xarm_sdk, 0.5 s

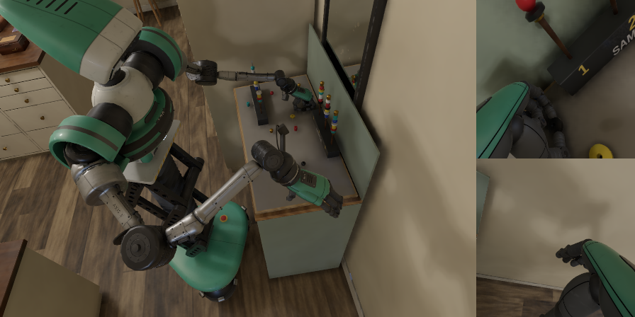R 579 -173 1158, 0 0 -100, 100 0 0, 96, tips 15 -12 123, 21 106 124, 4 106 125, -13 107 122, -28 104 102. L 497 515 812, 3 0 -100, -99 -17 -3, 11, tips 17 -26 107, 18 -62 108, 7 -44 71, -10 -40 63, -21 -40 57. Base. Camera 580 -575 1865, -25 57 -78, 96 23 -14
right.set_servo_cartesian([578.6, -172.7, 1157.9, -179.9, 0.0, 90.0])
right.set_gripper_position(850)
right.move_thumb(14.9, -12.0, 123.1)
right.move_index(21.1, 105.6, 124.2)
right.move_middle(3.9, 106.3, 125.3)
right.move_ring(-12.5, 106.7, 121.6)
right.move_little(-28.2, 104.3, 102.2)
left.set_servo_cartesian([496.8, 515.0, 811.6, -178.4, -0.1, -80.4])
left.set_gripper_position(100)
left.move_thumb(17.3, -26.5, 106.5)
left.move_index(18.0, -62.0, 107.6)
left.move_middle(6.6, -43.6, 70.7)
left.move_ring(-9.8, -40.3, 62.8)
left.move_little(-21.3, -39.6, 56.5)
base.move(0.0, 0.0, 0.0)

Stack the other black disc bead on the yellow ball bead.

right.set_servo_cartesian([578.1, -173.0, 1158.3, -179.9, 0.0, 90.0])
left.set_servo_cartesian([482.6, 515.7, 905.7, -178.0, -0.4, -80.9])
left.set_gripper_position(70)
left.move_thumb(17.3, -28.5, 105.5)
left.move_index(18.0, -59.0, 106.6)
left.move_middle(6.6, -43.6, 69.5)
left.move_ring(-9.8, -41.3, 60.8)
left.move_little(-21.0, -39.5, 56.1)
